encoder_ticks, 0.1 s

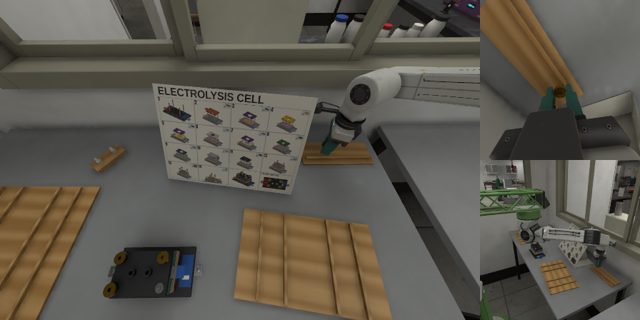R joints 48 95 -119 80 -79 63 -42, 851 -91 65, 0 0 -100, -94 34 0, 24. Torso joints 466. Base. Camera 511 197 522, 52 2 -85, 3 -100 0
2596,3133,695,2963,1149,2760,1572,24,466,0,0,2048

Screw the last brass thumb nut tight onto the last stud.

2672,3151,702,3023,1139,2764,1401,0,466,0,0,2048
